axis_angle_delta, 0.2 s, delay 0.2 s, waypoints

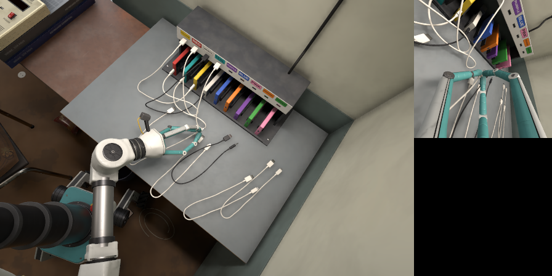R 451 -404 60, 66 -61 -45, -40 -78 48, 1, tips 0 -8 199, 3 3 198, -8 4 200. Base. Camera 180 -464 841, 32 3 -95, 33 -94 8

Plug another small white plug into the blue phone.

position: 4.4 -4.0 0.6; rotation: -0.44 -0.28 0.85 20.1; gripper: 0.0; thumb: 0.0 1.2 -0.5; index: -0.6 -0.5 -0.3; middle: 1.4 -1.2 -0.7
base: 0.0 -0.1 0.0
